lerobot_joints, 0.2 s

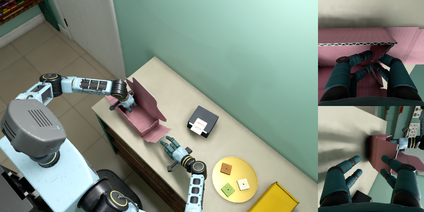R joints 31 60 -60 91 137 -49 -102, 444 -155 71, 12 90 -43, -1 43 90, 45, tips 18 -30 131, 19 31 131, -19 30 132, -19 -30 131. L joints 45 37 -64 101 46 -86 -42, 479 145 40, 19 0 -98, 12 99 3, 0, tips 17 7 130, 19 -5 125, -19 0 126, -19 14 132. Torso joints 732. Base. Camera 104 -404 1270, 34 31 -89, 68 -74 1
{"right_j1.pos": 31.0, "right_j2.pos": 60.0, "right_j3.pos": -59.7, "right_j4.pos": 90.8, "right_j5.pos": 136.8, "right_j6.pos": -49.2, "right_j7.pos": -101.6, "right_grip.pos": 40, "right_thumb_x.pos": 18.3, "right_thumb_y.pos": -30.2, "right_thumb_z.pos": 130.8, "right_index_x.pos": 18.6, "right_index_y.pos": 30.5, "right_index_z.pos": 131.2, "right_middle_x.pos": -18.6, "right_middle_y.pos": 30.5, "right_middle_z.pos": 131.6, "right_ring_x.pos": -18.6, "right_ring_y.pos": -29.6, "right_ring_z.pos": 131.2, "left_j1.pos": 44.6, "left_j2.pos": 37.1, "left_j3.pos": -63.9, "left_j4.pos": 100.7, "left_j5.pos": 45.9, "left_j6.pos": -85.5, "left_j7.pos": -42.2, "left_grip.pos": 0, "left_thumb_x.pos": 16.6, "left_thumb_y.pos": 7.3, "left_thumb_z.pos": 130.4, "left_index_x.pos": 18.6, "left_index_y.pos": -5.0, "left_index_z.pos": 124.7, "left_middle_x.pos": -18.6, "left_middle_y.pos": -0.3, "left_middle_z.pos": 126.4, "left_ring_x.pos": -18.6, "left_ring_y.pos": 14.2, "left_ring_z.pos": 132.2, "t1.pos": 732.1, "forward.pos": 0.0, "left.pos": 0.0, "turn_left.pos": 0.0}

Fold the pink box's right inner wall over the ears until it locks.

{"right_j1.pos": 31.4, "right_j2.pos": 54.3, "right_j3.pos": -61.1, "right_j4.pos": 88.9, "right_j5.pos": 134.2, "right_j6.pos": -46.6, "right_j7.pos": -100.1, "right_grip.pos": 39, "right_thumb_x.pos": 18.3, "right_thumb_y.pos": -30.2, "right_thumb_z.pos": 130.7, "right_index_x.pos": 18.6, "right_index_y.pos": 31.1, "right_index_z.pos": 130.9, "right_middle_x.pos": -18.6, "right_middle_y.pos": 30.9, "right_middle_z.pos": 131.6, "right_ring_x.pos": -18.6, "right_ring_y.pos": -29.4, "right_ring_z.pos": 131.3, "left_j1.pos": 44.1, "left_j2.pos": 36.8, "left_j3.pos": -64.2, "left_j4.pos": 99.0, "left_j5.pos": 46.3, "left_j6.pos": -84.1, "left_j7.pos": -43.6, "left_grip.pos": 0, "left_thumb_x.pos": 18.7, "left_thumb_y.pos": -14.1, "left_thumb_z.pos": 117.8, "left_index_x.pos": 18.6, "left_index_y.pos": 12.8, "left_index_z.pos": 115.2, "left_middle_x.pos": -18.6, "left_middle_y.pos": 21.8, "left_middle_z.pos": 111.6, "left_ring_x.pos": -18.6, "left_ring_y.pos": -24.0, "left_ring_z.pos": 107.7, "t1.pos": 731.5, "forward.pos": 0.1, "left.pos": 0.2, "turn_left.pos": 0.0}
